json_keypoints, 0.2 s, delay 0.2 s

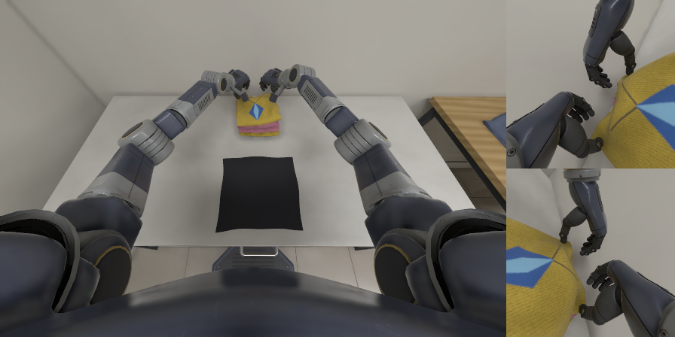R 791 -74 916, 41 -2 -91, 64 71 27, 40, tips 15 19 125, 21 74 125, 4 74 125, -13 74 122, -28 77 109. L 796 49 915, 41 -2 -91, -76 55 -36, 43, tips 15 -17 124, 21 -74 126, 4 -74 126, -12 -74 122, -27 -77 109. Base. Head 0 60. Camera 102 0 1414, 50 0 -87, 0 -100 0
{"right": {"points": [742.0, -71.4, 1025.8, 771.8, -95.1, 908.2, 810.3, -52.4, 924.5], "thumb": [14.8, 19.4, 124.5], "index": [20.9, 74.0, 125.2], "middle": [4.0, 74.3, 125.3], "ring": [-12.5, 74.3, 121.6], "little": [-27.8, 76.6, 109.2]}, "left": {"points": [746.0, 51.4, 1024.0, 771.8, 66.2, 903.6, 819.3, 31.8, 925.9], "thumb": [15.1, -16.5, 124.3], "index": [20.8, -74.2, 125.6], "middle": [3.7, -74.2, 125.7], "ring": [-12.4, -74.3, 121.8], "little": [-27.5, -76.7, 109.1]}, "base": [0.0, 0.0, 0.000], "head": [-0.002, 1.048]}

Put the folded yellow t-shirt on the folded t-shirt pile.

{"right": {"points": [743.5, -73.9, 1052.5, 773.1, -97.3, 934.7, 811.7, -54.9, 951.1], "thumb": [14.7, 19.6, 124.5], "index": [21.1, 74.7, 125.3], "middle": [4.0, 74.4, 125.3], "ring": [-12.6, 74.3, 121.6], "little": [-27.7, 76.0, 109.2]}, "left": {"points": [747.8, 52.6, 1051.2, 774.6, 66.6, 931.2, 820.0, 33.6, 952.6], "thumb": [14.8, -19.3, 124.3], "index": [20.9, -74.2, 125.6], "middle": [3.6, -74.1, 125.8], "ring": [-12.5, -74.3, 121.9], "little": [-27.4, -76.7, 109.1]}, "base": [0.1, 0.1, 0.000], "head": [0.000, 1.046]}
